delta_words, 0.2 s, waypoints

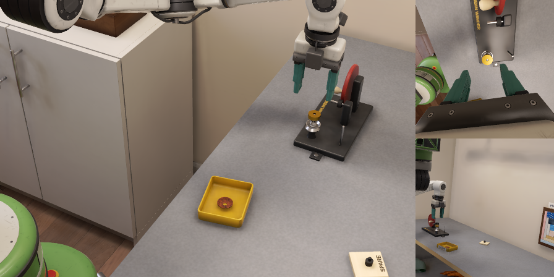R 233 768 1121, 0 100 1, 92 0 -40, 60. Base. Camera 914, 1 63 78, 100 -1 0

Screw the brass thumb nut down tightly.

R left 20 up 34 near 7 tipaway 0 B500500500
